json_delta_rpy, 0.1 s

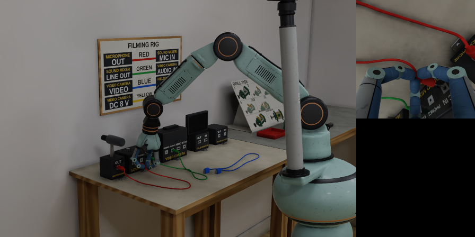R 463 349 36, 16 0 -99, 99 7 16, 4, tips 0 -9 133, 10 5 134, -9 4 133. Base. Camera -743 1527 603, 65 -73 -21, -75 -66 0

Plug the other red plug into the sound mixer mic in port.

{"arm": {"position": {"x": 1.8, "y": 0.0, "z": 0.3}, "grip": 0.02}}
